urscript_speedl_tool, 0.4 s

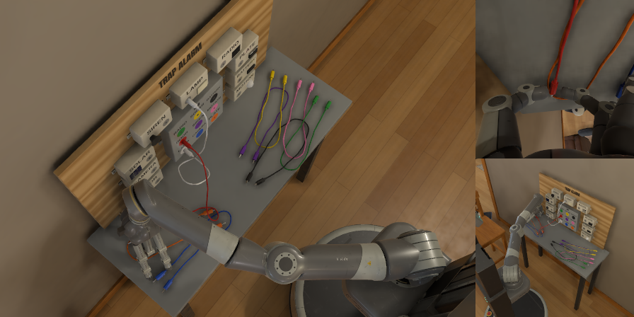R -265 1476 346, -20 97 -14, 59 0 -81, 20, tips 0 -23 158, 30 125 157, 0 20 160, -30 117 163. Base. Camera 1490, 2 92 38, 100 -3 0

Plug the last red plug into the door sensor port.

speedl(in_tool([0.004, -0.002, 0.014, 0.00, 0.00, 0.00]), a=5)
rq_move(222)
set_thumb([0.000, 0.000, 0.000])
set_index([0.000, 0.000, 0.000])
set_middle([0.000, 0.000, 0.000])
set_ring([0.000, 0.000, 0.000])
set_base([0.000, 0.000, 0.000])
